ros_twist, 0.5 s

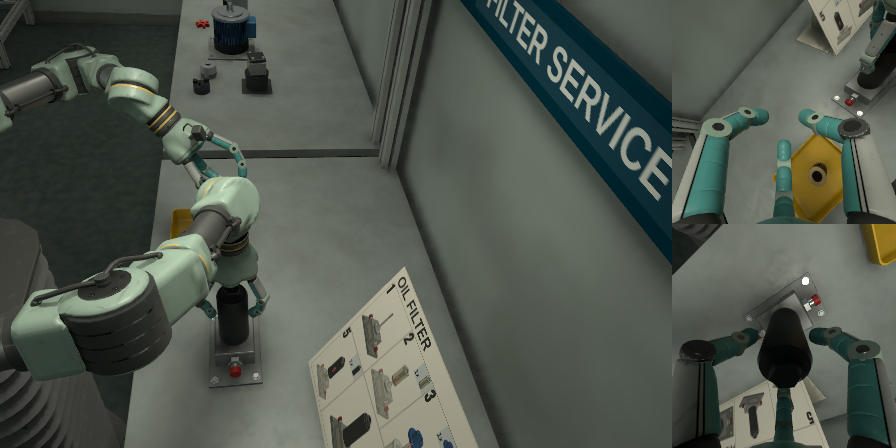R 524 8 152, -1 0 -100, 90 43 -1, 66, tips 0 -41 146, 35 20 147, -35 20 146. L 533 227 251, 68 -30 -67, -41 -91 0, 40, tips 0 28 147, 25 -14 147, -24 -14 146. Base. Camera 521 -607 931, 20 70 -68, 98 -19 10

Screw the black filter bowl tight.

right_twist: {linear: {x: 0.001, y: 0.001, z: -0.001}, angular: {x: 0.00, y: 0.00, z: 0.05}}
right_gripper: {position: 0.065}
right_thumb: {thumb_x: 0.000, thumb_y: 0.004, thumb_z: 0.000}
right_index: {index_x: -0.004, index_y: -0.001, index_z: 0.000}
right_middle: {middle_x: 0.003, middle_y: -0.002, middle_z: 0.000}
left_twist: {linear: {x: 0.000, y: 0.000, z: 0.000}, angular: {x: 0.00, y: 0.00, z: 0.00}}
left_gripper: {position: 0.041}
left_thumb: {thumb_x: 0.000, thumb_y: 0.000, thumb_z: 0.000}
left_index: {index_x: 0.000, index_y: 0.000, index_z: 0.000}
left_middle: {middle_x: 0.000, middle_y: 0.000, middle_z: 0.000}
cmd_vel: {linear: {x: 0.000, y: 0.000}, angular: {z: 0.000}}
